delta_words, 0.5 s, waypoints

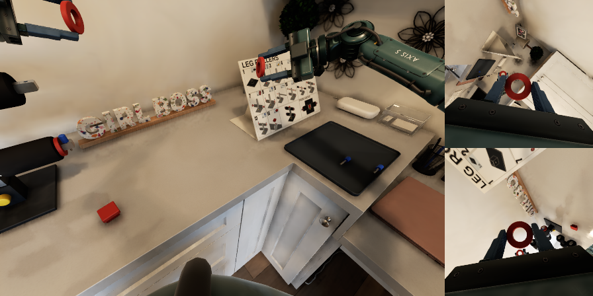R 118 155 537, -87 37 33, 9 77 -63, 52. L -306 35 439, 74 29 61, -7 -87 49, 52. Base. Head -7 40. Camera 443, 0 64 77, 100 0 0

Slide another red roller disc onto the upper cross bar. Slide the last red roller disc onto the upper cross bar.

R right 2 tipaway 0 close 10 L right 2 up 1 tipaway 0 close 10 B478531556
